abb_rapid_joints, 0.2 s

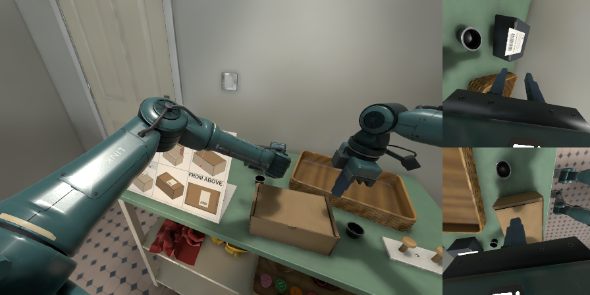R joints 107 25 -110 75 112 -79 -52, 547 -123 171, -1 9 -100, -99 -12 0, 0. L joints 100 9 -125 75 35 -54 16, 696 55 141, 88 6 -46, 46 2 89, 38. Torso joints 407. Base. Camera 113 34 509, 79 33 -51, 38 -92 0
T_ROB_R: MoveAbsJ [107.0,25.2,-109.5,74.9,112.3,-79.2,-51.6], vmax, fine, tool0;
T_ROB_R: g_MoveTo 0.0;
T_ROB_L: MoveAbsJ [100.0,8.9,-124.6,75.5,35.0,-54.1,15.9], vmax, fine, tool0;
T_ROB_L: g_MoveTo 37.9;
Set_torso [406.8];
Set_base [0.0,0.0,0.0];

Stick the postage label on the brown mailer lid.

T_ROB_R: MoveAbsJ [106.9,25.3,-109.5,75.0,112.3,-79.2,-51.6], vmax, fine, tool0;
T_ROB_R: g_MoveTo 0.2;
T_ROB_L: MoveAbsJ [99.8,9.1,-124.7,75.3,34.8,-53.8,15.9], vmax, fine, tool0;
Set_base [-0.1,0.1,0.0];
